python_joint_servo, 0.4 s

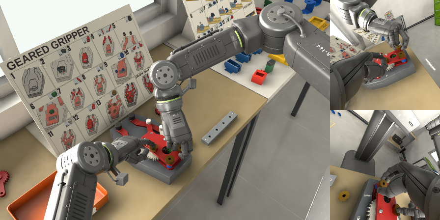R joints 99 32 -111 91 135 -77 -101, 434 -88 76, 0 0 -100, -85 53 -1, 19, tips 15 24 105, 20 55 105, 6 56 105, -8 35 47, -18 35 43. L joints 69 34 -77 89 112 -53 -35, 495 2 66, -21 -27 -94, -20 95 -22, 0, tips 27 -65 79, 25 -92 102, 4 -33 53, -8 -32 49, -19 -32 46. Torso joints 605. Base. Camera 200 315 701, 40 -57 -72, -81 -59 1
right.servo_j([1.721, 0.552, -1.945, 1.596, 2.355, -1.339, -1.755])
right.gripper.move(0.019)
right.move_thumb(0.015, 0.024, 0.105)
right.move_index(0.020, 0.055, 0.105)
right.move_middle(0.006, 0.056, 0.105)
right.move_ring(-0.008, 0.035, 0.047)
right.move_little(-0.018, 0.035, 0.043)
left.servo_j([1.206, 0.595, -1.347, 1.555, 1.957, -0.933, -0.612])
left.gripper.move(0.000)
left.move_thumb(0.027, -0.065, 0.079)
left.move_index(0.025, -0.092, 0.102)
left.move_middle(0.004, -0.033, 0.053)
left.move_ring(-0.008, -0.032, 0.049)
left.move_little(-0.019, -0.032, 0.046)
torso.move(0.605)
base.move(0.000, 0.000, 0.000)

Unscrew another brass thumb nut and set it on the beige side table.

right.servo_j([1.841, 0.745, -2.074, 1.862, 2.294, -0.836, -1.132])
right.gripper.move(0.024)
right.move_thumb(0.013, 0.021, 0.105)
right.move_index(0.020, 0.057, 0.105)
right.move_middle(0.006, 0.058, 0.105)
left.servo_j([1.210, 0.594, -1.356, 1.556, 1.945, -0.934, -0.600])
left.move_index(0.022, -0.085, 0.104)
left.move_ring(-0.008, -0.032, 0.050)
left.move_little(-0.018, -0.032, 0.046)
